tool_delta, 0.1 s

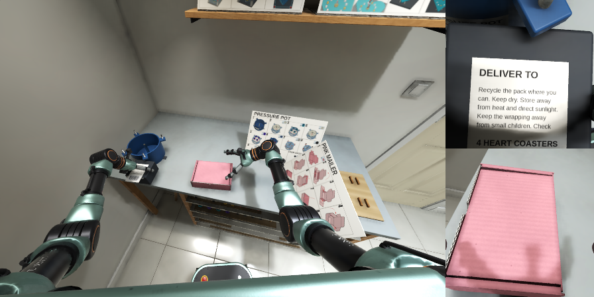R 28 645 462, -80 60 8, 0 -13 99, 126, tips 0 -75 146, 12 74 147, -12 74 147. L -457 701 465, 12 92 38, 99 -7 -14, 116, tips 0 66 148, 12 -66 147, -12 -67 148. Base. Head -3 48. Camera 1580, 0 75 66, 100 0 0

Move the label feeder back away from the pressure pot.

R500499499500500500500t500500500i500500500m500499500 L504501489500501500485t500466504i500531503m500526505 B500500500
